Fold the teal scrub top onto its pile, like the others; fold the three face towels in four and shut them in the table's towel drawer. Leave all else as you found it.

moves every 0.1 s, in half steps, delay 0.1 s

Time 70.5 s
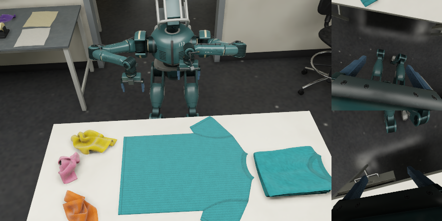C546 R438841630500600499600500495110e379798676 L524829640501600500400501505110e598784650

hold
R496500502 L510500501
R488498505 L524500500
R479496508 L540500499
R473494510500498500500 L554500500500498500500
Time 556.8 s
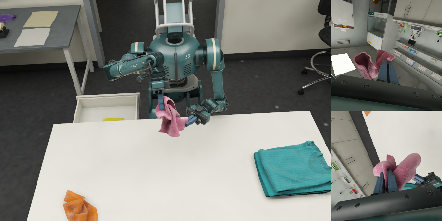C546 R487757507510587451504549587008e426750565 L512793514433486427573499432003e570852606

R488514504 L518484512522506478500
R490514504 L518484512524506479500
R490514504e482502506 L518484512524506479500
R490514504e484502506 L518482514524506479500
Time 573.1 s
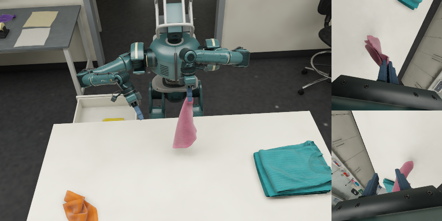C546 R461791524538578451486558580046e382780589 L518769528504594466512466407003e582742573

R518518508478484516500 L504500492500490500500
R520518508476484515500 L502500490500490500500
R520516508476484515497 L502500492500490500500
R520516508478482518500 L502500492498490500500
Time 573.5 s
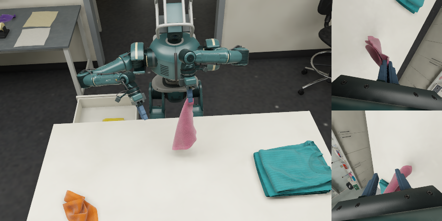C546 R465794526536573442470568567046e382781590 L519769526506594467518466408003e581740573

R520518506478484518500 L504498492498490500500e494490504
R520518506478484516500 L502498492500490500500e494488506
R520516508478484516500 L502500492500490500500
R518516508478482516500 L502500492500490500500
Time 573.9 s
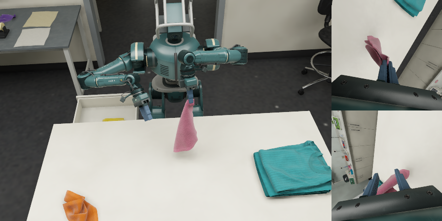C546 R469798527535567435454573551043e382783589 L520768525509594467524466409003e579739574

R520518508476482515497 L502500492500490500500
R520518508476484515500 L502500492500490500500
R520514508478486516500 L502500492500490500500
R514508504488490510500
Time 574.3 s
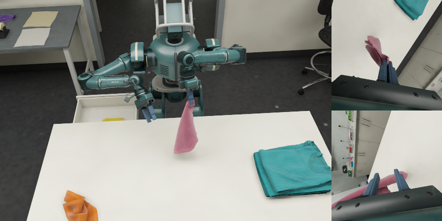C546 R473802529536559428441574531040e382785589 L520769523511594468530466411003e578739573

R506502502
L500500500
hold
hold
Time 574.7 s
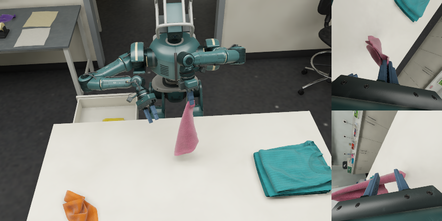C546 R475803530536557426436573525040e383786589 L520769522512594468532466412003e577738573

hold
hold
R508508502490494506500 L502500496500496500500
R516514506480486514500 L502500494500492500500
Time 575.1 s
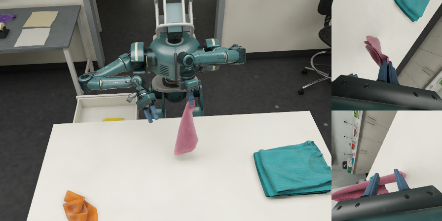C546 R475803530536557426436573525040e383786589 L520769522512594468532466412003e577739573

R522518510476484517500 L502500492500490500500
R522516510476484515500 L502500492498490500500
R522516508478484516500e502510496 L502500492498490500500
R522516508478482516497 L502498492500490500500e492490506
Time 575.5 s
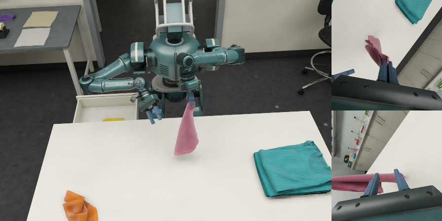C546 R479806531539548422427568507040e384789588 L521769521514594469538466414003e576738573

R522516510476482515500 L502498492500490500500
R522518510476484517500 L502500492500490502500
R522516510478484518500 L502500492500490500500
R522516508478484516500 L504500492500490500500
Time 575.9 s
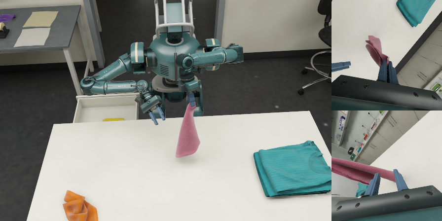C546 R483809533543539419420558486037e385792588 L521768519516594470544466417003e574737573

R522516508478484516500 L502500492498490500500
R522518510478484516500 L502500492498490500500
R522516512476482515500 L502500492500490500500
R522518512476482515497 L502500492500490500500
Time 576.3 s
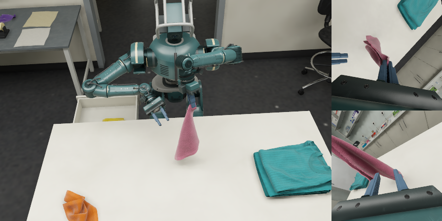C546 R488813535548531418417545468037e386796587 L522768518518594470549465420003e572737573

R522516510478484516500 L502500492500490500500
R522514510480486516500 L502500492500490500500
R520514510480486514500 L502500492500492500500
R518514508482486514500 L502500494500492500500
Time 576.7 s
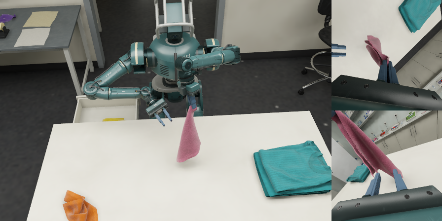C546 R492816538555524420417529452034e387800587 L522768516520594472555466424003e570737572

R516514508484488512500 L502500496500492500500
R514512508484488512500 L500500496500494500500e492492504
R514512508486490510500 L500500494500494500500e492492506
R512508506488490508500
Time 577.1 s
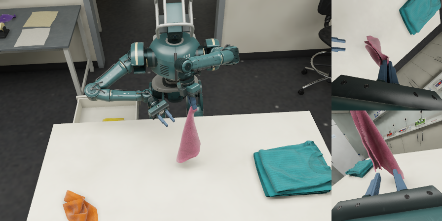C546 R496819540560518422420514442034e388802587 L523769515522594473558466426003e569737572

R512508506488492508500 L502500496500494502500
R510508506490492508500 L502500496
R510508506492494506500 L502500498500496500500
R506506504492494506500 L500500498
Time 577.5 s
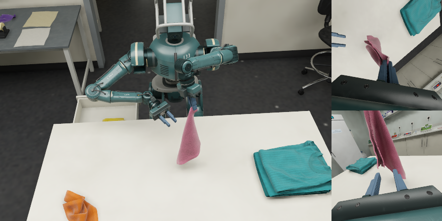C546 R498821541564515425423504436034e388803587 L523769514522594474561466429003e568737573

hold
L500500500500498500500
hold
L500498500
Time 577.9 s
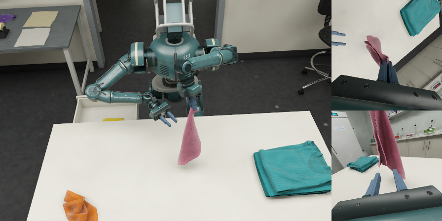C546 R499822542565514426425500434034e389804587 L523769513523594474562466429003e567737573

hold
hold
L500500500
hold
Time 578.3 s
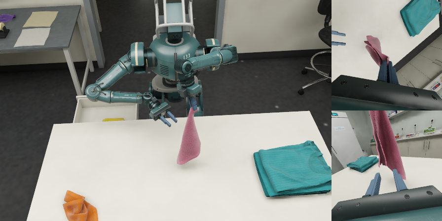C546 R499822542565514426425500434034e389804587 L523768513523594474562466429003e567737573

hold
hold
hold
hold
hold
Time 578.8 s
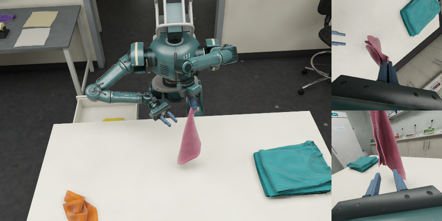C546 R499822542565514426425500434034e388804587 L523768513523594474562466429003e567737573

hold
hold
hold
hold
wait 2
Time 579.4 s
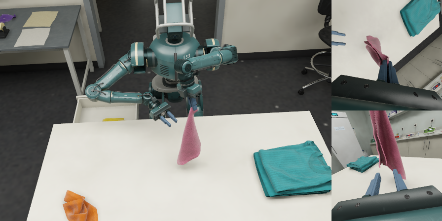C546 R499822542565514426425500434034e388804587 L523768513523594474562466429003e567737573

hold
hold
hold
hold
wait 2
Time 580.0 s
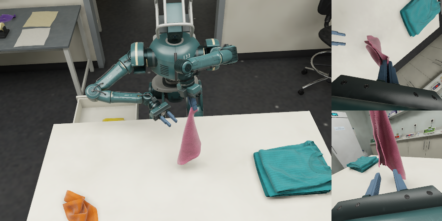C546 R499822542565514426425500434034e389804587 L523768513523594474562466429003e567737573

hold
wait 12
R504500496500496500497
R506500492500492500500
R506500488500490500500
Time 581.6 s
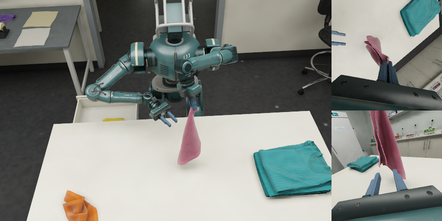C546 R499822541566514426426500433034e388803587 L523768513523594474562466429003e567737573

R508500486500488500500
R510500484500482498500
R512500482500480498497
R512500482500478500500
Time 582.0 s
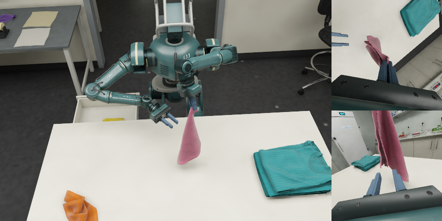C546 R501821539573514433432500426031e388801587 L523768513523594474562466429003e567737573

R512500482500478500500
R512500480500478500500
R514500480500478500497
R514500480500476500500
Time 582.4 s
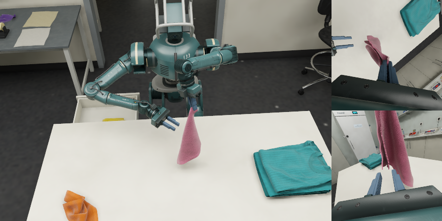C546 R504822535583514445445500417028e387800586 L523768513523594474562466429003e567737573

R514500480500478500500
R516502482500482500500
R520502484500488500500
R526504485500494500500
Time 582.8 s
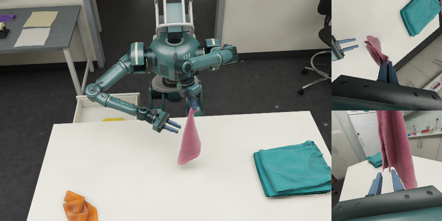C546 R507822531590514459459500409025e390801584 L523768513523594474562466429003e567737573

R530504487
R532506487
R530504487
R526504489
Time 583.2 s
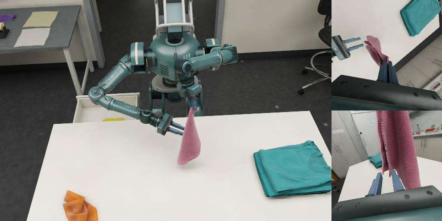C546 R513822528591514462461500408025e395803579 L523768513523594474562466429003e567737573

R522504490
R518504492
R514502494
hold
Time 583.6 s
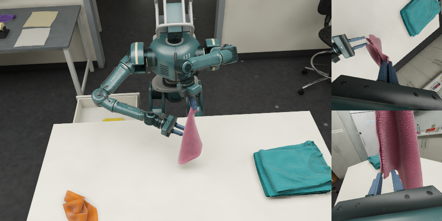C546 R518823526591514461461500408025e399803576 L523768513523594474562466429003e567737573

hold
R500500500
hold
hold
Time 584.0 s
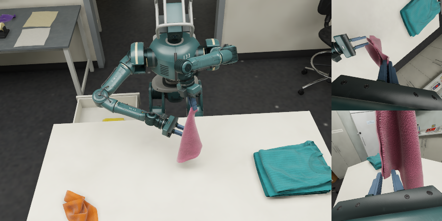C546 R519823525591514461461500408025e400803575 L523768513523594474562466429003e567737573

hold
hold
hold
hold
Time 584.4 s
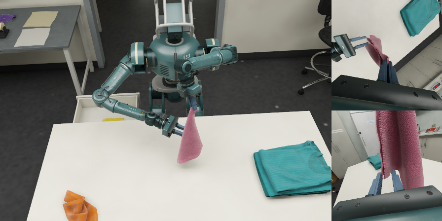C546 R519823525591514461461500408025e400803575 L523768513523594474562466429003e567737573

hold
hold
hold
hold
hold
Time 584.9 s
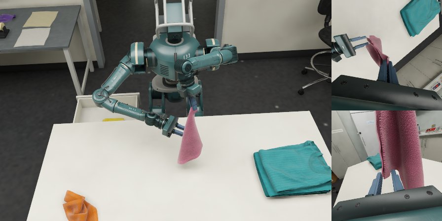C546 R519823525591514461461500408025e400803575 L523768513523594474562466429003e567737573

hold
hold
hold
hold
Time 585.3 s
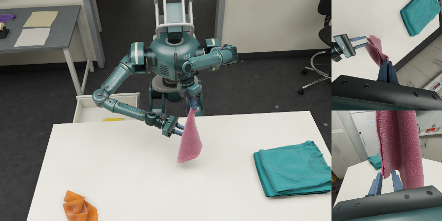C546 R519823525591514461461500408025e400803575 L523768513523594474562466429003e567737573

hold
hold
hold
hold
hold
